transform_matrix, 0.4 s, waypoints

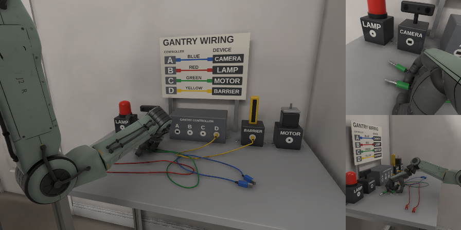R 517 0 -2, -3 50 -87, 100 6 1, 14, tips 22 33 128, 23 79 130, 8 53 89, -13 48 80. Base. Camera -196 -396 398, 90 31 -29, 32 -95 -3
matrix: -0.059 0.998 -0.026 0.517 0.864 0.064 0.499 0.000 0.499 0.007 -0.866 -0.002; gripper: 0.014; thumb: 0.022 0.033 0.128; index: 0.023 0.079 0.130; middle: 0.008 0.053 0.089; ring: -0.013 0.048 0.080
base: 0.000 0.000 0.000

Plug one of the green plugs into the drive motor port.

matrix: -0.054 0.998 -0.028 0.517 0.865 0.060 0.498 0.000 0.499 0.003 -0.867 -0.003; gripper: 0.007; thumb: 0.023 0.038 0.128; index: 0.024 0.074 0.130
base: 0.000 0.000 0.001
